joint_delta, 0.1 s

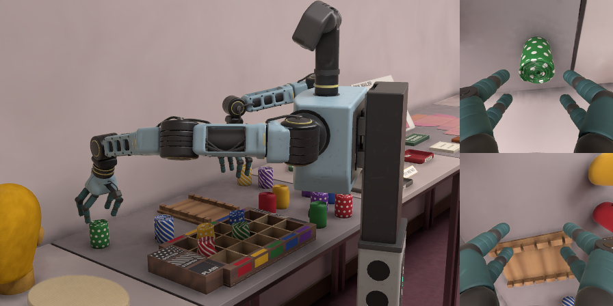R joints 101 76 -108 114 -90 81 71, 420 -330 938, 0 1 -100, -84 55 1, 66, tips 19 -41 131, 19 41 131, -19 41 132, -19 -41 132. L joints 92 18 -110 50 -76 57 90, 678 133 924, 29 -17 -94, 50 87 0, 66, tips 19 41 131, 19 -41 131, -19 -41 131, -19 41 131. Torso joints 706. Base. Camera -239 1597 1536, 32 -91 -25, -94 -33 -2

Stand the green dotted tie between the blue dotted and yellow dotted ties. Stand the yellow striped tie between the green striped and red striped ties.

R490549511383502507361501t500499500i500500500m500500500r500500500 L500499500499499499499499t500500500i500500500m500500499r500500500 B500500500
